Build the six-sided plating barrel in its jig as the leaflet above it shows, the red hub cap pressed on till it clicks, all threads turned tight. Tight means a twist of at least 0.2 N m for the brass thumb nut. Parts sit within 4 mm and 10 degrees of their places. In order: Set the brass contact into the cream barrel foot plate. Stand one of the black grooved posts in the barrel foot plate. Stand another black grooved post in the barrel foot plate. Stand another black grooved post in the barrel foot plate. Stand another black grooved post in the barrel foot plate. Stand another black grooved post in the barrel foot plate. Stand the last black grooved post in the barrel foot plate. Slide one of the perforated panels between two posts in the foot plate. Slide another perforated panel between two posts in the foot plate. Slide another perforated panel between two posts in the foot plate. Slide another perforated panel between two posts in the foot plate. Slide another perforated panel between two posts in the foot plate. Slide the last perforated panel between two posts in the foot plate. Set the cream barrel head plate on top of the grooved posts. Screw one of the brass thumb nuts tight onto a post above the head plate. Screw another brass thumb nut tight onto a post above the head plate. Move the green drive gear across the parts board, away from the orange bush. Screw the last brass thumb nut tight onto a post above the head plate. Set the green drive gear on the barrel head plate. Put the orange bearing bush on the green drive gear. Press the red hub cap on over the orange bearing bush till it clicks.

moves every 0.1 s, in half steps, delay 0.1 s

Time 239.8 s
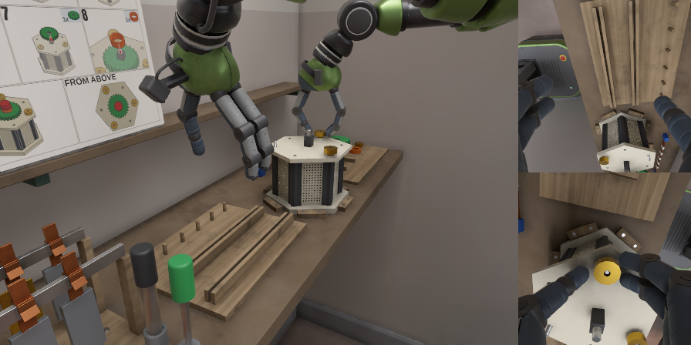C521 R534553447502600499597498475029t500476646i512522647m488522647e635483433 L488538361515598515428500570099t500559646i512442647m488443647e579485340

hold
R503498499500502500500t500506500i500495500m500495500
R504500500500504500500
R504500500500506500500t500506500i500495500m500495500
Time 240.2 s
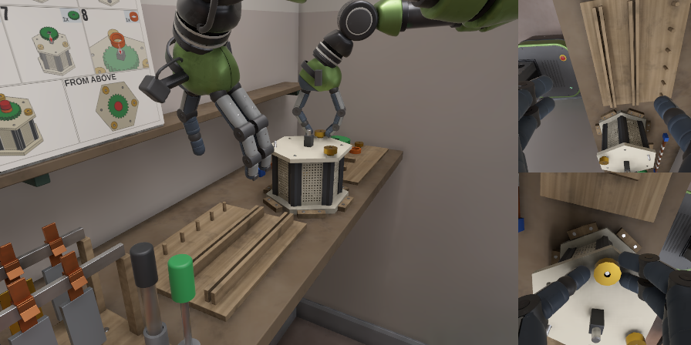C521 R534553447502600499597498475024t500479646i512520647m488520647e635483433 L488538361515598515428500570099t500559646i512442647m488443647e580485340

R503500502500510500500t500506500i500495500m500495500
R502498501500520500500t500501500i500495500m500500499
R502498501500532500500t500506497i500496498m500495498
R502498501500562500500t500518492i500488495m500486495
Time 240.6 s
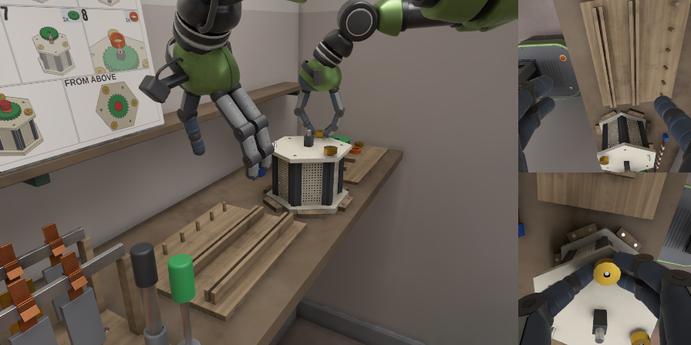C521 R534553447502600499595497467019t500481646i512517647m488519647e634483432 L488538361515598515428500570099t500559646i512442647m488443647e580485340

R502498504500594500500t500523489i500484493m500482493
R502498504500620500500
R504498505500636500500
R505498503502642501500t500520491
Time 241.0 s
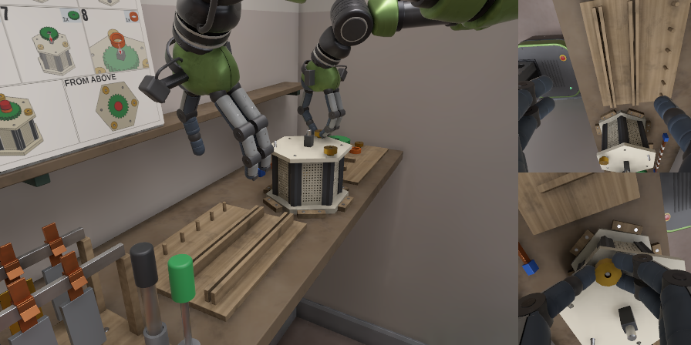C521 R534553448502600497563496422015t500484645i512516646m488517646e630481431 L488538361515598515428500570099t500559646i512442647m488443647e580485340

R505498503502646501500i500484494m500482493
R505498503502646501500t500523489i500482493m500480492
R505498503500646500500t500526486i500480491m500477490
R504498500500646500500t500527485i500478490m500476489
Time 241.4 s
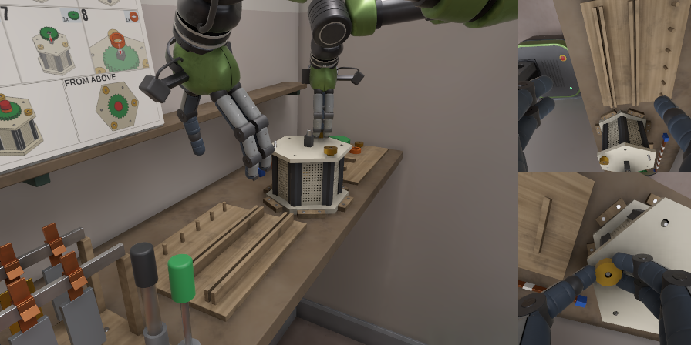C521 R535553448499600497481497402015t500485644i512516646m488517646e618476430 L489538361515598515428500570099t500559646i512442647m488443647e580485340

R504498500499646497500
R504498500499646497500t500526486
R503496499498646499500
R503496499498646499500
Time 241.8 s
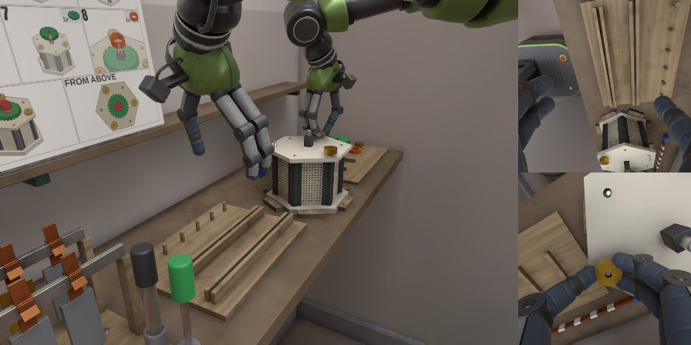C521 R535553447497600499408497461014t500485644i512516646m488517646e601466434 L488538361515598515428500570099t500559646i512442647m488443647e580485340

R503498499498646499500
R503498499497646501500
R501496498497646501500
R500496500497646501500
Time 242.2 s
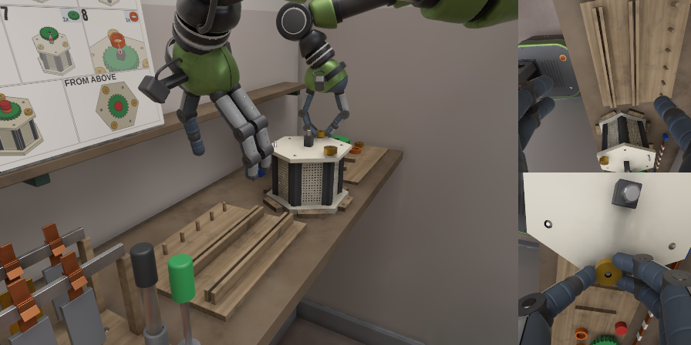C521 R535553447497600502406496535014t500485644i512516646m488517646e599463438 L488538361515598515428500570099t500559646i512442647m488443647e580485340

R500498500497648501500
R499498502496648502500
R499496502496648502500
R499496502496648502500
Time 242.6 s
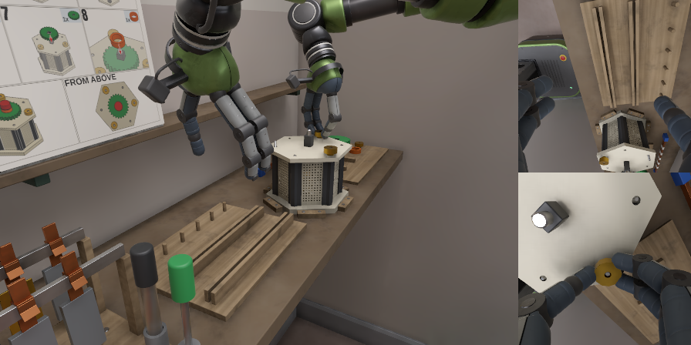C521 R534553446500600504466496594014t500485644i512515646m488517646e608470441 L488538361515598515428500570099t500559646i512442647m488443647e580485340

R499496502498648503500
R498496503498648503500
R500496504498646503500
R501498506498644503500
